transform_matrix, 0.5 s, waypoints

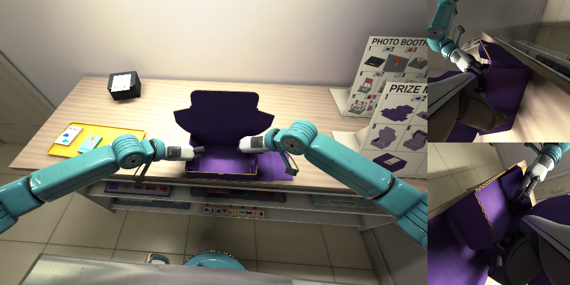R 512 -94 28, 45 -8 -89, 6 100 -6, 0, tips 17 36 107, 20 50 108, 6 45 61. L 485 119 34, 62 -8 -78, 1 100 -9, 22, tips 16 -44 123, 21 -82 125, 4 -78 125. Base. Head 5 54. Camera 150 6 564, 58 5 -81, 8 -100 0
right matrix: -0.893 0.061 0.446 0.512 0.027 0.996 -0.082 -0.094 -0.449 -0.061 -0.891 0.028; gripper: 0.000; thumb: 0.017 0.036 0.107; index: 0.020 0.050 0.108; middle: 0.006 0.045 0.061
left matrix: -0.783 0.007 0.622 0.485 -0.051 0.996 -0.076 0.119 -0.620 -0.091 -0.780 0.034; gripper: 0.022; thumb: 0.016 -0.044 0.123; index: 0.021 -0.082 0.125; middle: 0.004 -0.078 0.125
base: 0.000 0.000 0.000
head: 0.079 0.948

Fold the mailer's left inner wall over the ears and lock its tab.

right matrix: -0.899 0.060 0.434 0.510 0.024 0.996 -0.088 -0.095 -0.438 -0.069 -0.896 0.016; thumb: 0.021 0.060 0.092; index: 0.023 0.031 0.092; middle: 0.007 0.045 0.063
left matrix: -0.788 -0.101 0.608 0.484 -0.059 0.994 0.089 0.122 -0.613 0.034 -0.789 0.030; gripper: 0.007; thumb: 0.021 -0.073 0.106; index: 0.020 -0.059 0.121; middle: 0.005 -0.063 0.121
head: 0.078 0.949
